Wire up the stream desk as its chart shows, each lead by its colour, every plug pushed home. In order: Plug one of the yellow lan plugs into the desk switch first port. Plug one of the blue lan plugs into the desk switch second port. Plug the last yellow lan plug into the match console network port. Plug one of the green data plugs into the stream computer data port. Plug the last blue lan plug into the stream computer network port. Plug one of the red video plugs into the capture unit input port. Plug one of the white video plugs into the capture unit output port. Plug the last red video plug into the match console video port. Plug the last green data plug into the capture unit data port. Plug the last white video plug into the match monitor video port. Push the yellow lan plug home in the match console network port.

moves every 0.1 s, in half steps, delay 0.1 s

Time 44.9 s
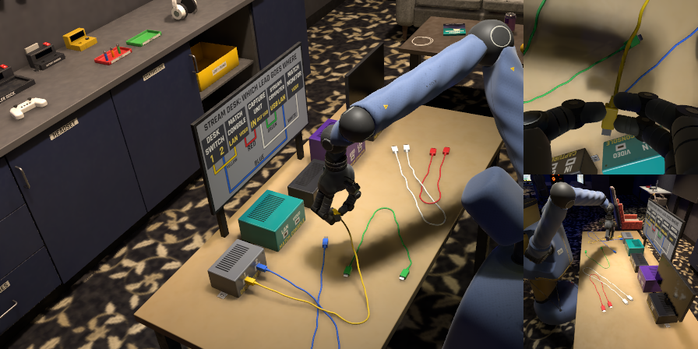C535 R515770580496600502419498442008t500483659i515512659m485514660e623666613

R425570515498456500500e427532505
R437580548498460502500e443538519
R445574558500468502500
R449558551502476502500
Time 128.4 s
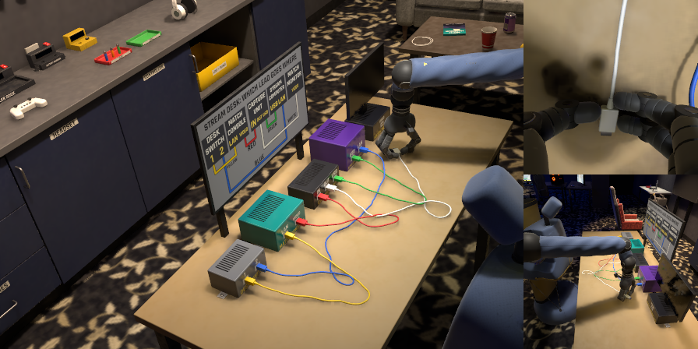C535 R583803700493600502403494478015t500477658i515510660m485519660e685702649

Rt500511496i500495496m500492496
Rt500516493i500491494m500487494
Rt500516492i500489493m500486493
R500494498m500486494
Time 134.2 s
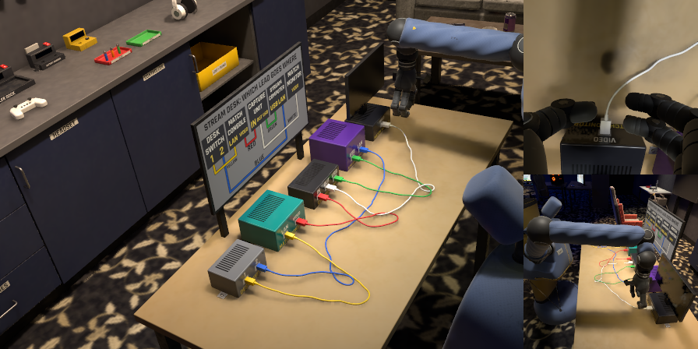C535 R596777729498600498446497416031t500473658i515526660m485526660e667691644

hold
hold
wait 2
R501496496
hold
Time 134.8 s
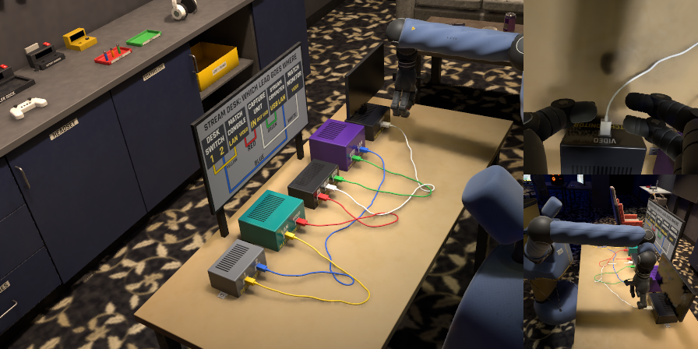C535 R596777729498600497446496416031t500473658i515526660m485526660e666691644

hold
R500496498
hold
R489498483t500501500
R470498457t500504498i500497499m500497499
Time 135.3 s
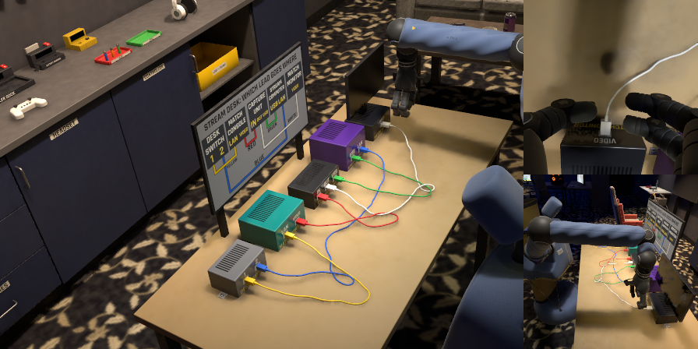C535 R596777729498600497446496416031t500473658i515526660m485526660e666691644

R451498429502500500500t500502500i500499500m500499500
R437498407502498500500t500504499i500496499m500497499e510482484
R429500398t500500501i500499501m500498501e498474479
R424500392t500501500i500498500m500498500e493484486
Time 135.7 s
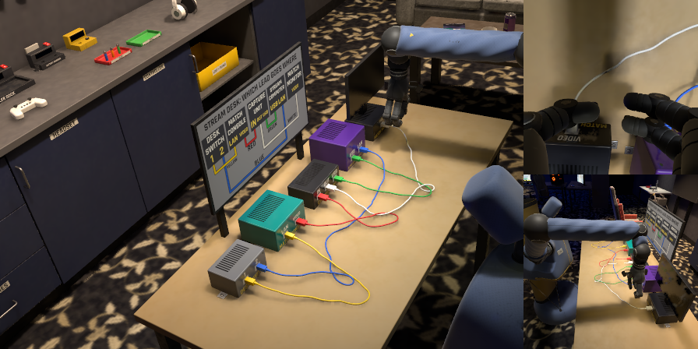C535 R582778710498600499447498415024t500476658i515523659m485523659e669687640

R426502395500500500500t500498501i500501501m500501501e491494494
R426502395502498500500t500499500i500500501m500500501e486496499
R424500394e480494500
R424500394e472494498
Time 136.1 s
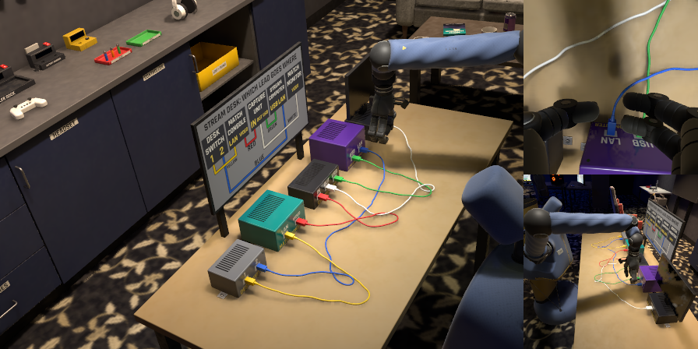C535 R568779690499600501448500415026t500475658i515523660m485523660e667684639

R424502394500498502500i500500499m500500499e466496497
R426502395e460496496
R426500393500498500500e454494497
R424500392e448494495
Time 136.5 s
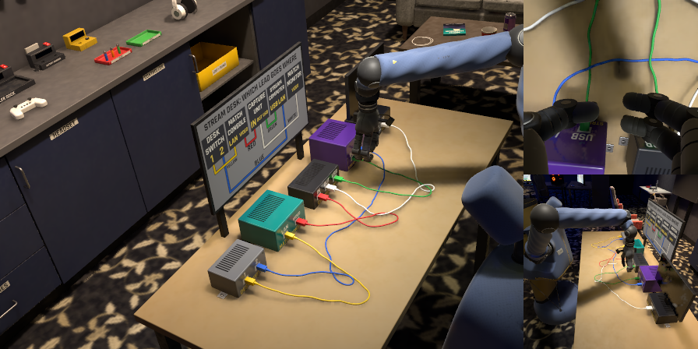C535 R549779665499600502449501414025t500475658i515523660m485523660e656681636

R424502394500498502500e444494493
R426504395502498502500
R424502394502498500500
R424500394e426494483
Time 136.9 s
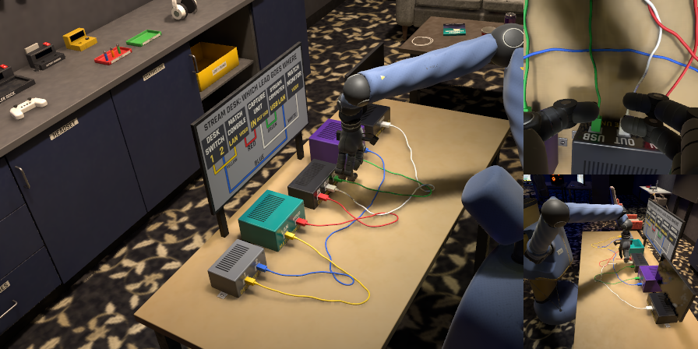C535 R532780642499600504450503414026t500475658i515523660m485523660e642679633

R424502394500498500500e427494479
R426502395e425496478
R426502395e421498476
R426502395502498502500e420498471
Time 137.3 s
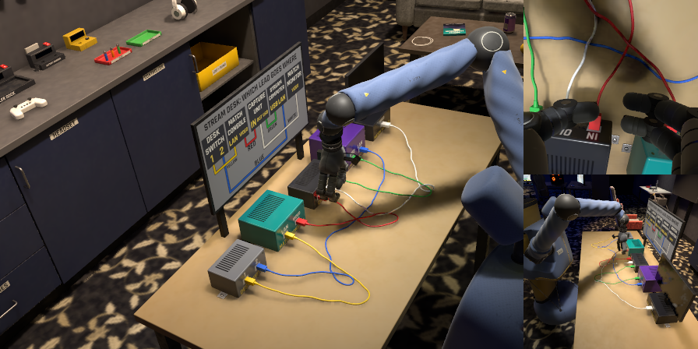C535 R517781622500600505450504413026t500475658i515523660m485523660e629677628

R426502395e417500467
R426502395e414502462
R424506405500500500500e412508459
R421510418e410514459
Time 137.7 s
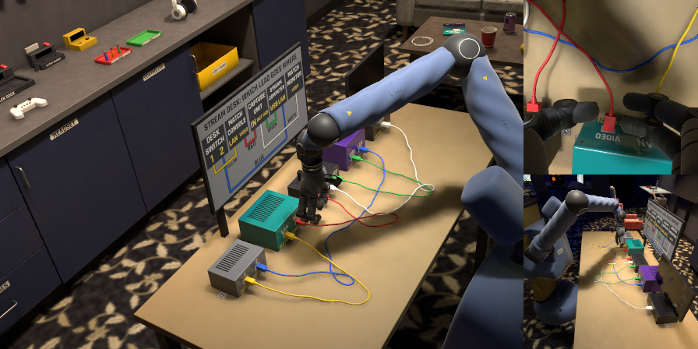C535 R498782597500600507451506413026t500475658i515523660m485523660e605676617

R425514450500498502500e425518468
R437520487
R460526508
R480536508
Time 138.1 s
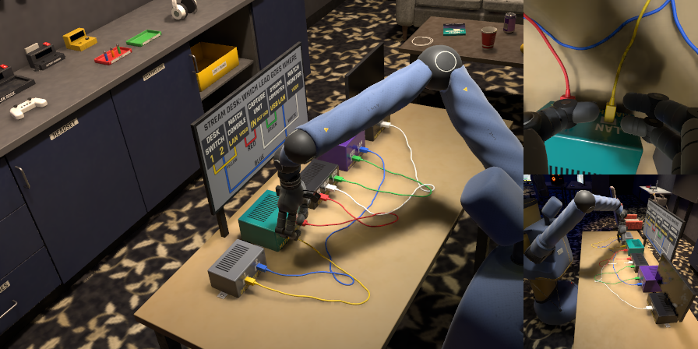C535 R485787592500600506451505413026t500475658i515523660m485523660e591679612

R493538503
R498534500
R500522498
hold
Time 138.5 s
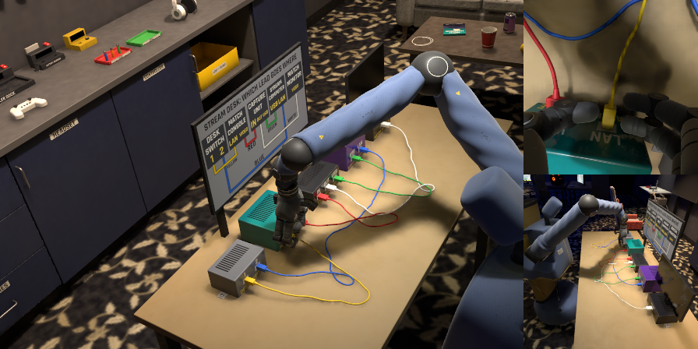C535 R484795593499600506452505413026t500475658i515523660m485523660e589684615

R500500498
hold
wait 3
R498498500
hold
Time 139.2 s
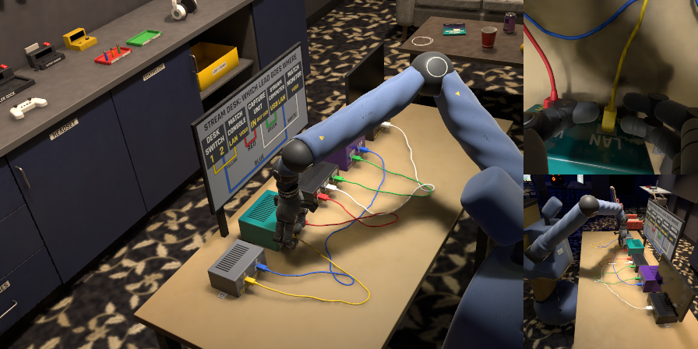C535 R484795593499600506452505413026t500475658i515523660m485523660e589684615

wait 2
Rt500505500i500496500m500496500
hold
Ri500496500m500496500
Rt500503500i500496500m500496500
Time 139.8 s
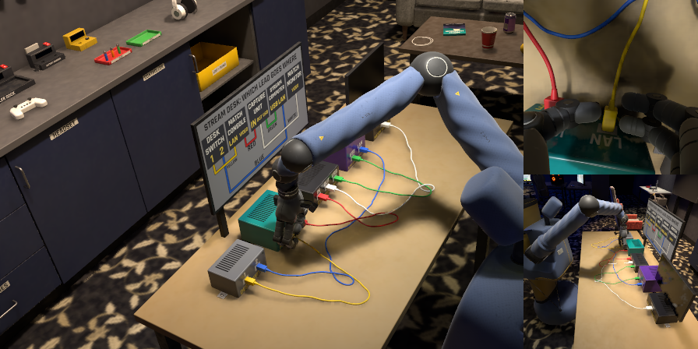C535 R484795593499600506452505413019t500479658i515520660m485521660e589684615

Ri500496500m500496500
Rt500503500i500496500m500496500
Rt500503500i500496500m500496500
Rt500499500i500496500m500501500
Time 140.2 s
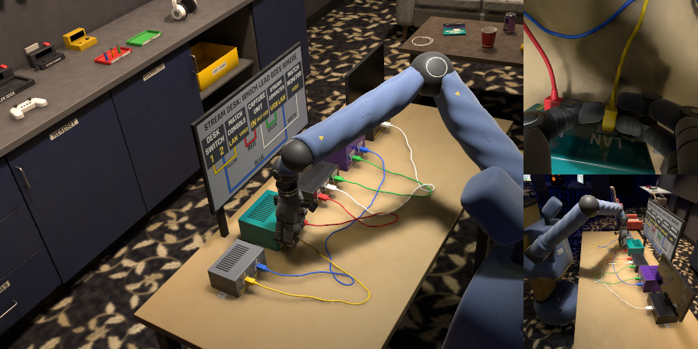C535 R483795593499600506452505413011t500482658i515515660m485516660e589684615

Ri500496500m500501500
R500500498i500496500
Ri500496500
Rt500503499i500499499m500498499
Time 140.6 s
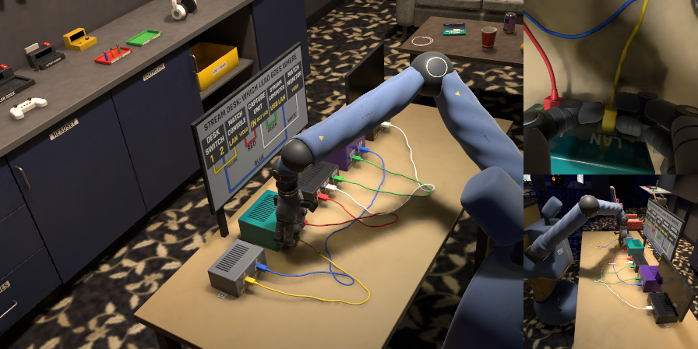C535 R484795593499600506452505413011t500481658i515511660m485517660e589684615

Rt500509496i500495497m500493497
Rt500514493i500490494m500489495
R498498498t500515492i500488493m500488494
R496498499500500498500m500488494
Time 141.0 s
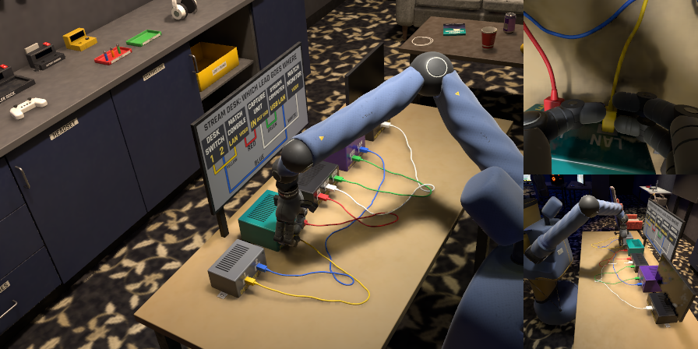C535 R484795593499600506452505413007t500483658i515511660m485515659e589684615

R492498500
R490500500t500514492i500487493
R489500502t500515492
R489500502
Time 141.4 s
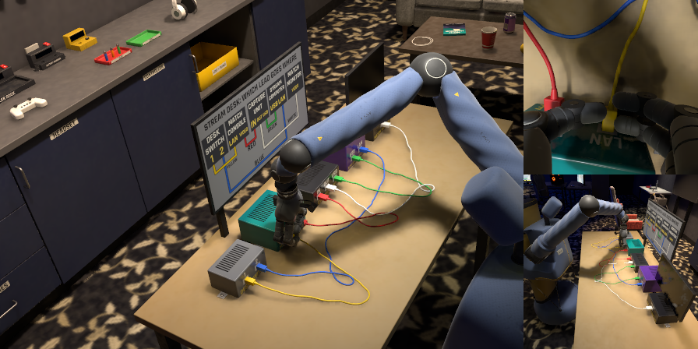C535 R483795593500600506451505413007t500484658i515511660m485515659e588684614

R492500500
R496500497
R499500496
hold
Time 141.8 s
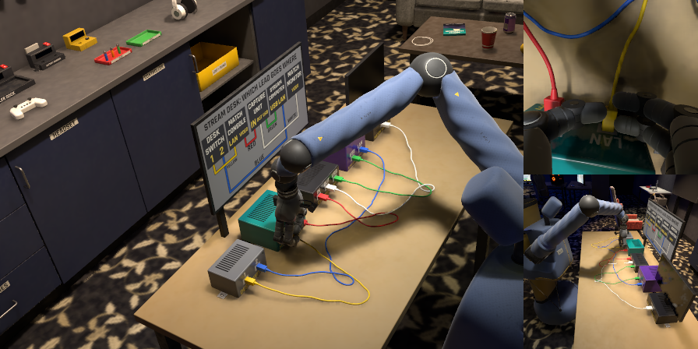C535 R483795593500600506451505413007t500484658i515511660m485515660e588684615

hold
R500498498500500500500
hold
hold
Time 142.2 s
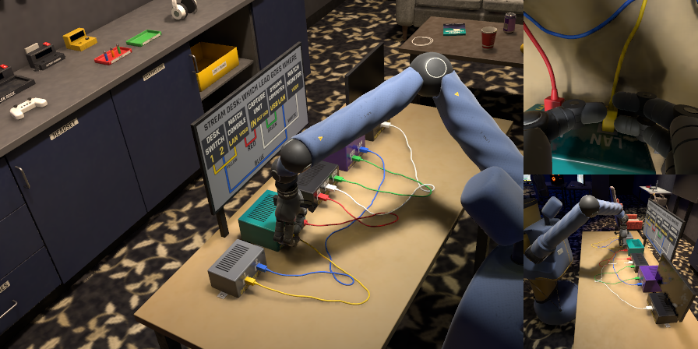C535 R483795593499600506451505413007t500484658i515511660m485515660e589684615

R499498496
R500498498
R500498498
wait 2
Rm500487493
R499500496t500509494i500492495m500492496
Rt500499498i500503498m500501498
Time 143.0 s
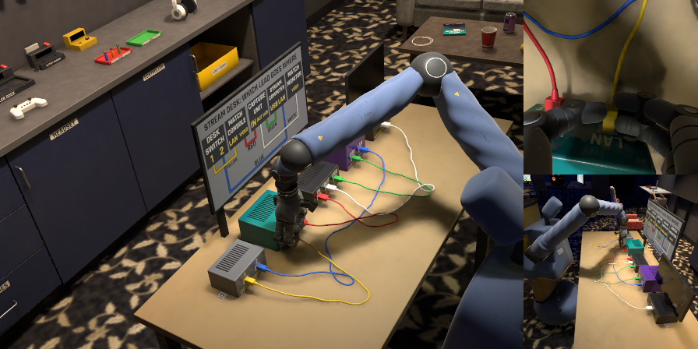C535 R483795593500600506451505413007t500484658i515511660m485515660e589684615

Rt500492500i500511499m500507500
Rt500491501i500512500m500508500
Rt500492502m500507501
R498498498t500497501m500503501
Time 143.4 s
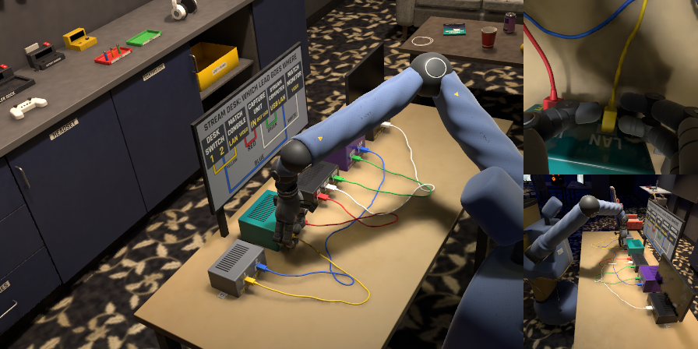C535 R483795593500600506451505413025t500475658i515522660m485523660e588684615

Ri500501500
Rt500501500
Rm500499500
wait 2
R503494496
R512472490
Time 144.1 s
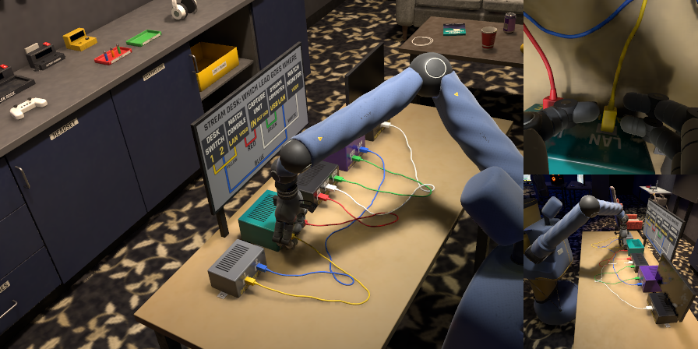C535 R483795593500600506451505413025t500475659i515523660m485523660e588684615

R526450483
R543432472
R555422462e552452478
R562422456500500498500e564432456
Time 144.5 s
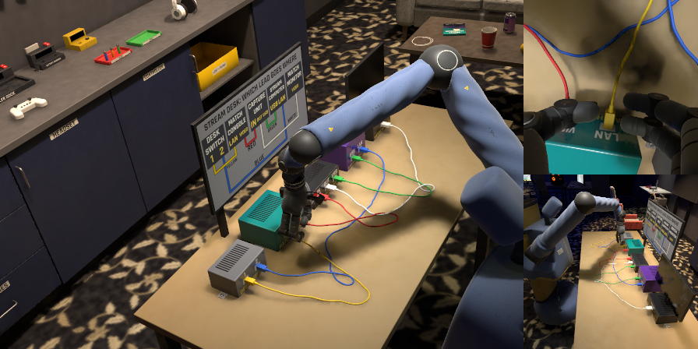C535 R490784589499600506451505413025t500475659i515523660m485523660e595679614

R569426451e568436459
R571430451e564454475
R567436455e561466484
R559442459e552472486
